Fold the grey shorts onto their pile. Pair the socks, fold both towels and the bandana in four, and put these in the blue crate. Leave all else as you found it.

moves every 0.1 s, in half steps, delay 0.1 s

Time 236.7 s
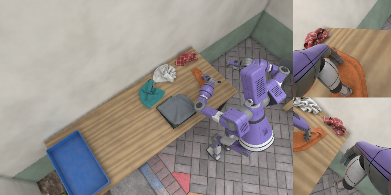C565 R667958541500600500433500574049t515515624i521579626m504579626r487579622e755916500 L614990524500600500515500401068t515495625i521412626m504411625r487411622e584937432

L500508500
L500508500
L500508500
L500510500
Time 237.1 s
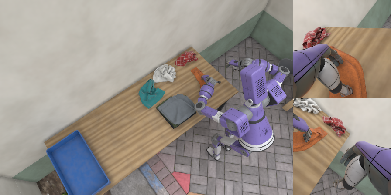C565 R667958541500600500433500574049t515515624i521579626m504579626r487579622e755916500 L614991524500600500515500401068t515495625i521412626m504411625r487411622e585938432

L500510500
Lm501500500
Li500499500
L499510497
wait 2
Lt500499500r500504500
Lt500487500i500506500m500504500r500506500
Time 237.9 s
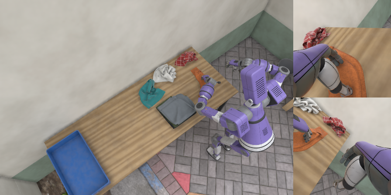C565 R667958541500600500433500574049t515515624i521579626m504579626r487579622e755916500 L614991524500600500515500401068t515495624i521412626m504412625r487411622e585938431

Lt501474498i500514500m500508500
Lt502466495i500519499m500511500
Lt503466492i500521497m500513499r500506500
Lt502481495i500517497m500513499r500511500
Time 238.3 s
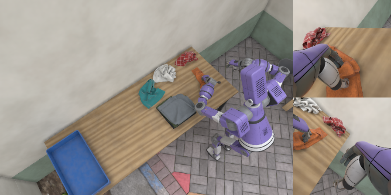C565 R667958541500600500433500574049t515515624i521579626m504579626r487579622e755916500 L614991524500600501515501401031t516469622i521425625m504420625r487417622e585938431

L499508497t500494498i500509498m500508499r500509500
Lt499512504i500497501m500500501r500502500
Lt498524505i500488502m500492502r500495500
Lt498527505i500485502m500491502r500494499
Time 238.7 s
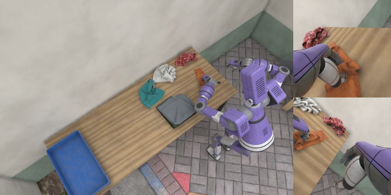C565 R667958541500600500433500574049t515515624i521579626m504579626r487579622e755916500 L614992524500600500515500401017t517463621i521434624m504429624r487425622e585938431

Lt499523503i500485502m500490502
Lt499517501i500488501m500492501r500498500
Lt500512500i500491500
hold
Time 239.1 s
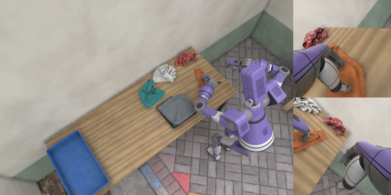C565 R667958541500600500433500574049t515515624i521579626m504579626r487579622e755916500 L614991524500600500515500401054t515489625i521420626m504419625r487420622e585938431

Lt501495500i500501500m500499500r500505500
Lt501480498i500510499m500504499
Lt503465494i500518498m500509499
Lt504457487i500524496m500512498
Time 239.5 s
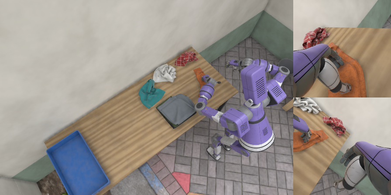C565 R667958541500600500433500574049t515515624i521579626m504579626r487579622e755916500 L614991524500600500515500401046t515482624i521422625m504420624r487424622e585938431

Lt503467488i500520495m500513498r500504500
L499508497t501487496i500512498m500510499r500508500
L499508497t499502502i500506499m500505500r500509500
Lt499508504i500503500m500502501r500508500
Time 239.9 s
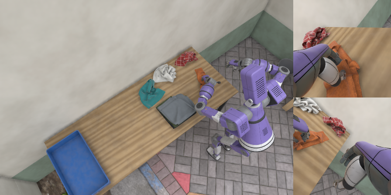C565 R667958541500600500433500574049t515515624i521579626m504579626r487579622e755916500 L614992524500600500515500401004t517454617i521436623m504433623r487429622e585938431

L499510497t498513505i500499501m500500501r500506500
Lt498515505i500496502m500499502r500504500
L499512497t499512504i500495502m500498502r500502500
L499512497t499511502i500494501m500497501r500497500
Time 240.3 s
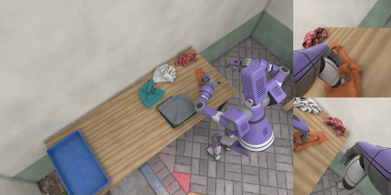C565 R667958541500600500433500574049t515515624i521579626m504579626r487579622e755916500 L614992524500600501515501401016t515466623i521437624m504433624r487436622e585938431

L499512497t500510501i500492501m500495501r500492500
L499510497t500510501i500492501m500494501r500491500
Lt500510501i500492501m500494501
Lt501508501i500492501m500495501
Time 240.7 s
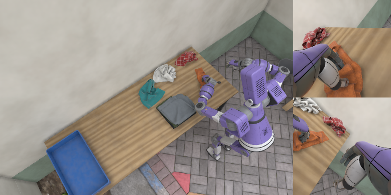C565 R667958541500600500433500574049t515515624i521579626m504579626r487579622e755916500 L614992524500600500515500401028t515474624i521432624m504430625r487429622e585938432

Lt501507501i500493501m500496501
Lt501506501i500494501
L498510499t500500501i500498501m500499501r500504500
Lt501489499i500504500m500502500r500505500
Lt502478495i500511498m500506499
